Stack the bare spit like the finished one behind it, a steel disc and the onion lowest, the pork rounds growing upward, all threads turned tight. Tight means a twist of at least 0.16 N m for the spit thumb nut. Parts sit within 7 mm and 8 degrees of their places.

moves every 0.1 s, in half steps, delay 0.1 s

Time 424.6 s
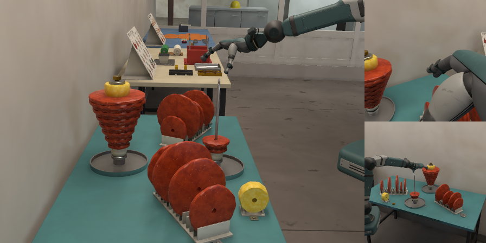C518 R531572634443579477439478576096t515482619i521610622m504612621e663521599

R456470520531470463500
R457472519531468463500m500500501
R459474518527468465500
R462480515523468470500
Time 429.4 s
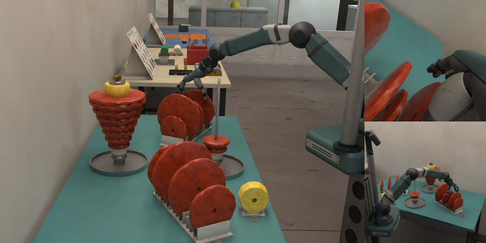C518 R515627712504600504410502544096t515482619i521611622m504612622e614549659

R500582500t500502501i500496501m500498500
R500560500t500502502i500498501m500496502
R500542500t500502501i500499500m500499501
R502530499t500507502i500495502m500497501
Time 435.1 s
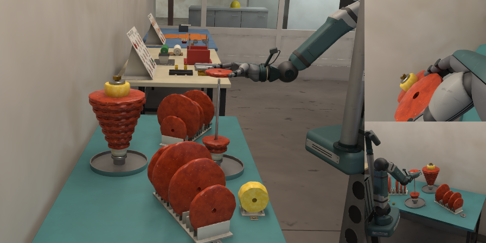C518 R538577621419509442442501581088t515495625i521600625m504596626e664518626

hold
hold
hold
R500500500
R500504500
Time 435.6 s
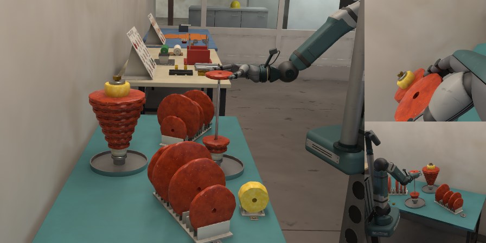C518 R538579621419511442442502581088t515495625i521600625m504596626e664518626

R500508500
R501512502
R501512502
R500512500
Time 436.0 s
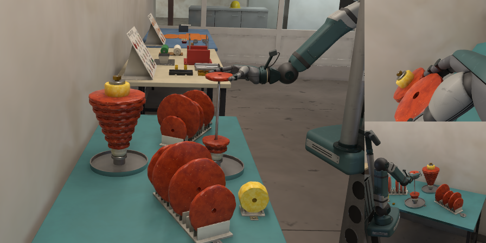C518 R538581621419511442442502581088t515495625i521600625m504596626e663518626

R502510499
R502506499
hold
Ri497486502m503499500
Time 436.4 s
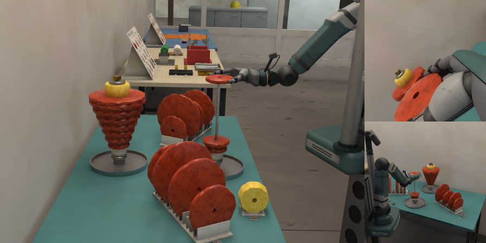C518 R538582621419511442442502581088t515495625i521600625m504596626e661518626

hold
R500502500
R500518500
R500542500
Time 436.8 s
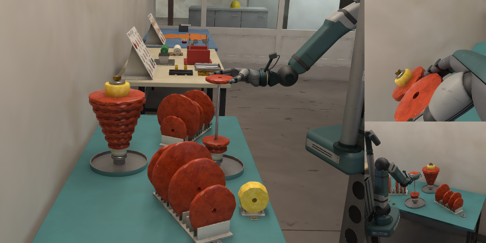C518 R538583621419511442442502581088t515495625i521600625m504596626e661518626

R498570501
R498592501
R500612500
R500624500
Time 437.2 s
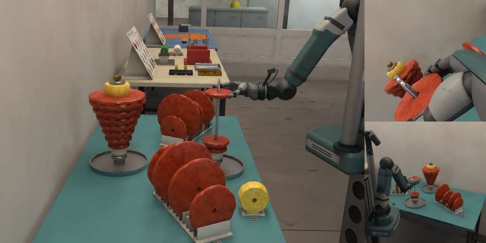C518 R538598621419511442442502581088t515495625i521600625m504596626e649521627

R500630500
R500628500
R500608500
R502584499
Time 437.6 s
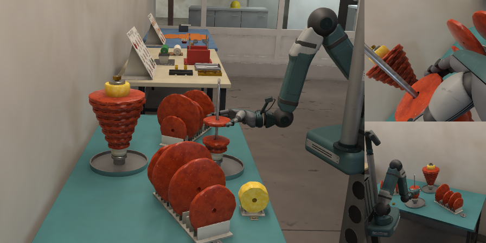C518 R538624621419511442442502581088t515495625i521600625m504596626e622533627

R503558501
R501542502t500511502i498489502m502499500
R500522500t500504501i499496501m501500500
Rt500499500i500501500m499501500
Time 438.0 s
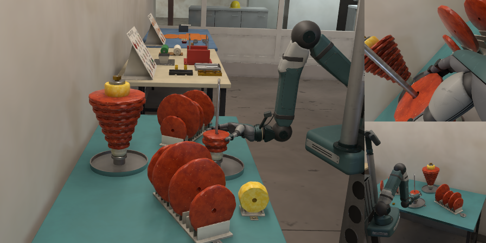C518 R538635621419510442442501581088t515495625i521600625m506596626e609544628

Rt500497500i500503500m498503500
R500504500t500496499i500504499m498506500
Rt499492498i500506498m497513499
Rt499492497i500505498m497514498
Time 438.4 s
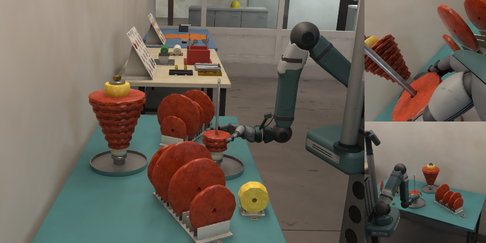C518 R538636621419510442442501581096t516490624i521605625m506598626e608545628

Rt499496498m496513497
Rm498506498
Rt500502501i500501500m500499500
Ri500499500m501496501
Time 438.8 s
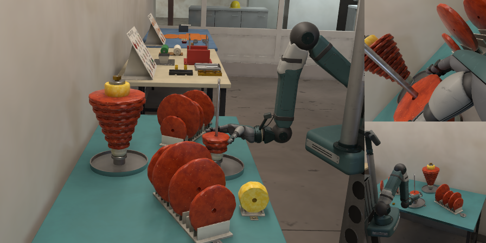C518 R538636621419511442442501581096t515485621i521608623m503612624e608545628

hold
hold
hold
R513480508500502500500t500496498i500503498m500502498
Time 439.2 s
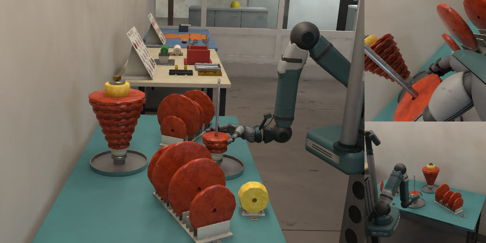C518 R538636621419511442442502581096t515486622i521607623m504608625e608545628

R524458518500504500500t500495497i500505497m500505497
R528424520500504500500
R522400514500504500500
R513380508
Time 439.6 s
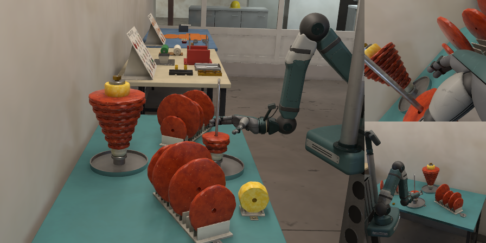C518 R542625624418511444444502583096t515482620i521611621m504613622e616538629

R505372504
R500368500
R499368498502500499500
R497368495504498499500
